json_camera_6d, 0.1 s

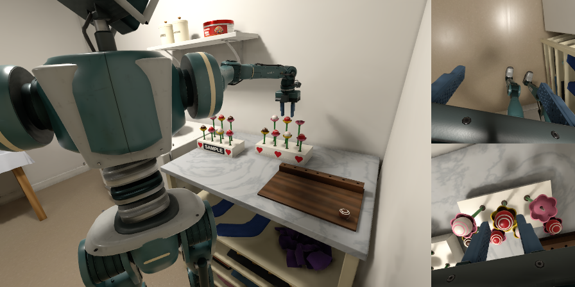R 374 -153 1039, 15 87 46, 76 20 -62, 40. L -679 -28 831, 8 92 38, 92 -21 33, 110. Base. Camera 508, -8 -92 -38
{"right": {"position": [0.374, -0.153, 1.039], "rotation": [0.631, -0.447, 0.634, 0.761, 0.196, -0.618], "gripper": 0.040}, "left": {"position": [-0.679, -0.028, 0.831], "rotation": [-0.380, -0.325, 0.866, 0.922, -0.210, 0.326], "gripper": 0.110}, "base": [0.000, 0.000, 0.000]}

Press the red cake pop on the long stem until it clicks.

{"right": {"position": [0.373, -0.156, 1.038], "rotation": [0.631, -0.447, 0.634, 0.761, 0.196, -0.619], "gripper": 0.040}, "left": {"position": [-0.679, -0.028, 0.832], "rotation": [-0.380, -0.325, 0.866, 0.922, -0.210, 0.325], "gripper": 0.110}, "base": [0.000, 0.000, 0.000]}
